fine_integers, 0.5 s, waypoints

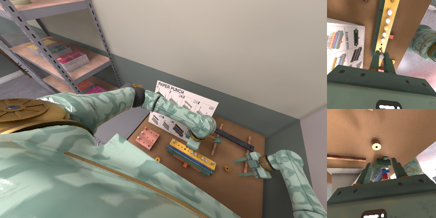R 399 -251 111, -25 43 -87, -87 -50 0, 55. L 331 24 220, 0 0 -100, -100 -1 0, 14. Base. Camera 77 40 789, 53 33 -78, 53 -85 0
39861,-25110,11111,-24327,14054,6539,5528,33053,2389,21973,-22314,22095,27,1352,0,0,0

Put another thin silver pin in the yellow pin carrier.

39859,-25119,11109,-24326,14052,6540,5528,33032,2437,20211,-22330,22111,-98,819,3,-2,-1
